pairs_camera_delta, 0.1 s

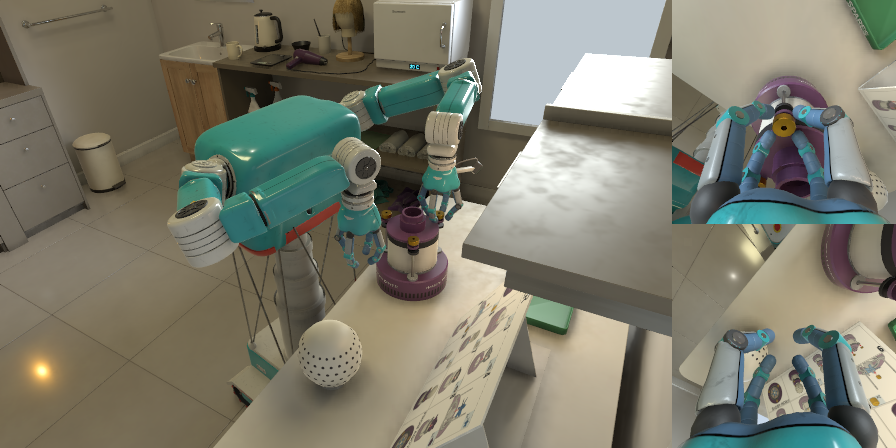R 50 65 956, 7 83 56, 86 23 -45, 32, tips 0 -23 124, 23 0 123, 0 23 123, -22 0 123. L 245 -25 1126, 7 84 54, 84 24 -48, 32, tips 0 22 123, 23 0 123, 0 -23 124, -23 0 124. Base. Camera 783, -6 -83 -55

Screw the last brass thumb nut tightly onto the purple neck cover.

R: position x=+0 y=-1 z=+0 grip=+1 thumb thumb_x=+0 thumb_y=+0 thumb_z=+0 index index_x=+0 index_y=+0 index_z=+0 middle middle_x=+0 middle_y=+0 middle_z=+0 ring ring_x=+0 ring_y=+0 ring_z=+0 | L: position x=+1 y=-1 z=+0 rotation rx=-2.0 ry=-24.7 rz=-15.7 grip=+1 thumb thumb_x=+0 thumb_y=+0 thumb_z=+0 index index_x=+0 index_y=+0 index_z=+0 middle middle_x=+0 middle_y=+0 middle_z=+0 ring ring_x=+0 ring_y=+0 ring_z=+0 | base forward=+0 left=+0 turn_left=+0.0
